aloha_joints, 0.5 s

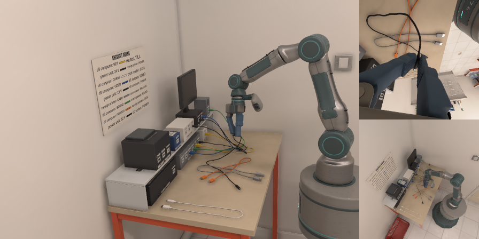R joints 7 10 112 24 68 -89, 457 43 1006, -8 39 -92, -94 28 20, 8. Torso joints 79. Base. Camera -43 1478 1594, 46 -83 -31, -88 -46 -8
[0.122, 0.171, 1.953, 0.422, 1.185, -1.560, 0.09, 0.079, 0.000, 0.000, 0.000]

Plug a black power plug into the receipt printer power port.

[0.385, 0.070, 1.989, 0.634, 0.976, -1.386, 0.09, 0.079, 0.000, 0.000, 0.000]
